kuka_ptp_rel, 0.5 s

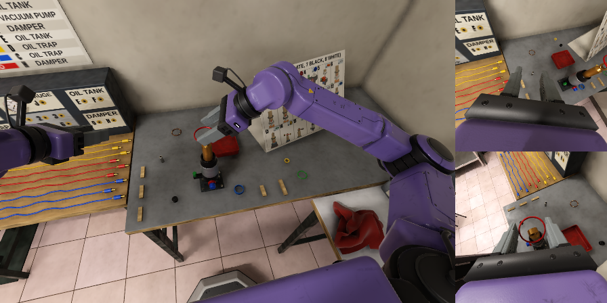R joints 71 51 121 117 75 74 -32, 481 -39 274, 20 71 -67, 96 -28 0, 56. L joints 69 84 122 131 62 59 6, 517 229 289, 69 -39 -61, -50 -87 0, 39. Torso joints 764. Base. Camera 123 -16 652, 59 -13 -80, -22 -98 0

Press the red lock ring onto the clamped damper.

R: PTP_REL {A1 -6.13, A2 1.71, A3 -2.98, A4 1.02, A5 -2.02, A6 -6.83, A7 -0.80}
R: GRIP(49.4)
